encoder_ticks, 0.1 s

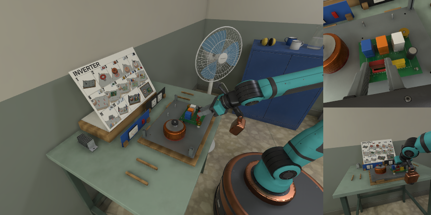R joints -46 -29 136 -36 34 -131, 419 268 917, 69 26 -67, 34 -94 -1, 28. Base. Camera 77 818 1385, 62 -53 -58, -66 -75 -1
1523,1721,3591,1641,2431,562,28,0,0,2048

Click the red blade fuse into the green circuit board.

1521,1721,3596,1627,2426,575,21,0,0,2048
